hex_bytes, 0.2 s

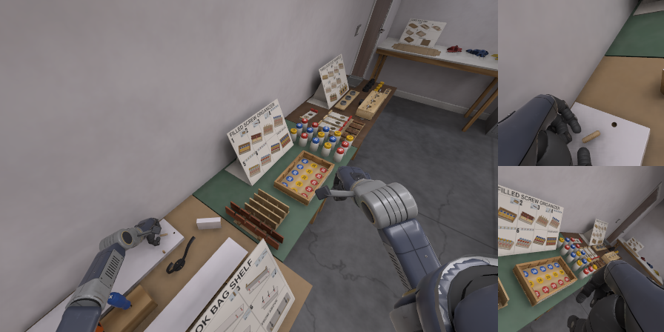R 254 488 379, 3 97 26, 14 -26 95, 9, tips 15 30 125, 15 64 125, 6 44 74, -10 40 66, -21 40 59. L -363 812 403, 21 98 4, 23 0 -97, 11, tips 17 -28 106, 18 -64 108, 6 -44 74, -10 -40 65, -22 -39 60. Base. Camera 1707, 0 71 70, 100 0 0

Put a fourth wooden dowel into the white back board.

801804803800800800E7280080080080080080080080080080080080080080080080D7CD8958188097EBE7980D7D47F381082D7ED8008008008008007FB80B8017F2800800800
